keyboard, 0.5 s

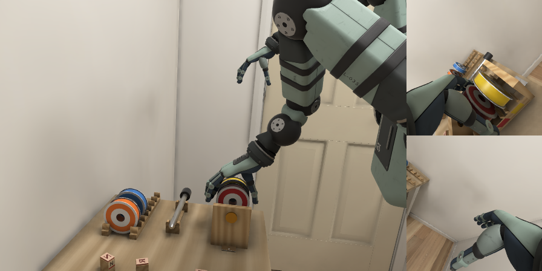R 172 60 992, 0 100 0, -93 0 36, 81, tips 13 -10 103, 18 89 104, 3 90 105, -11 90 102. L 85 310 630, 0 100 -2, 99 0 -14, 81, tips 13 14 102, 18 -90 104, 3 -93 103, -10 -94 100. Base. Camera 1186, 1 25 97, 100 -5 0

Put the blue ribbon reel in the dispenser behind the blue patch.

L> a16 r61 thumb 0 2 -1 index 0 -2 -1 middle 0 -2 -1 ring 0 -2 -1
